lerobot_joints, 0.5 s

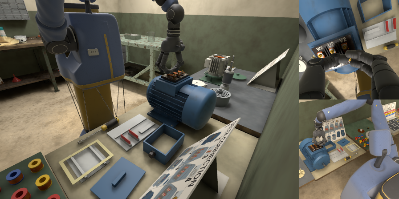R joints 137 3 -122 103 -52 40 -64, 668 138 267, 0 0 -100, -29 -96 0, 0, tips 0 -11 159, 15 0 156, -15 13 162. Torso joints 505. Camera 1155 -418 534, -65 57 -51, 65 76 2
{"j1.pos": 137.3, "j2.pos": 3.4, "j3.pos": -121.5, "j4.pos": 102.7, "j5.pos": -51.9, "j6.pos": 40.3, "j7.pos": -63.5, "grip.pos": 0, "thumb_x.pos": 0.0, "thumb_y.pos": -11.1, "thumb_z.pos": 159.2, "index_x.pos": 15.2, "index_y.pos": 0.0, "index_z.pos": 155.6, "middle_x.pos": -15.2, "middle_y.pos": 13.3, "middle_z.pos": 161.9, "t1.pos": 505.0}

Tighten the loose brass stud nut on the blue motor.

{"j1.pos": 132.2, "j2.pos": 6.5, "j3.pos": -114.2, "j4.pos": 103.3, "j5.pos": -61.7, "j6.pos": 36.6, "j7.pos": -8.7, "grip.pos": 0, "thumb_x.pos": 0.0, "thumb_y.pos": 11.6, "thumb_z.pos": 141.8, "index_x.pos": 15.2, "index_y.pos": -8.3, "index_z.pos": 149.5, "middle_x.pos": -15.2, "middle_y.pos": -11.6, "middle_z.pos": 146.5, "t1.pos": 505.2}
